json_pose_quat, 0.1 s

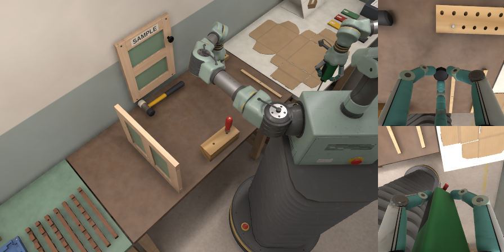R 399 -107 254, -1 0 -100, 5 -100 0, 42, tips 0 -28 145, 26 15 145, -26 15 146. L 580 379 115, 1 0 -100, 96 -29 1, 25, tips 0 21 146, 17 -10 145, -18 -11 146. Base. Camera -494 481 1233, 54 3 -84, 1 -100 -3
{"right": {"position": [0.399, -0.107, 0.254], "rotation": [0.000, 1.000, 0.023, -0.003], "gripper": 0.042, "thumb": [0.000, -0.028, 0.145], "index": [0.026, 0.015, 0.145], "middle": [-0.026, 0.015, 0.146]}, "left": {"position": [0.580, 0.379, 0.115], "rotation": [0.000, 0.802, 0.598, 0.004], "gripper": 0.025, "thumb": [0.000, 0.021, 0.146], "index": [0.017, -0.010, 0.145], "middle": [-0.018, -0.011, 0.146]}, "base": [0.000, 0.000, 0.000]}

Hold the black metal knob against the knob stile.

{"right": {"position": [0.399, -0.107, 0.255], "rotation": [0.000, 1.000, 0.023, -0.002], "gripper": 0.027, "thumb": [0.000, -0.009, 0.137], "index": [-0.003, 0.004, 0.131], "middle": [0.004, 0.002, 0.131]}, "left": {"position": [0.561, 0.379, 0.197], "rotation": [0.000, 0.802, 0.598, 0.003], "gripper": 0.010, "thumb": [0.000, 0.005, 0.139], "index": [0.000, 0.000, 0.136], "middle": [-0.001, 0.001, 0.136]}}
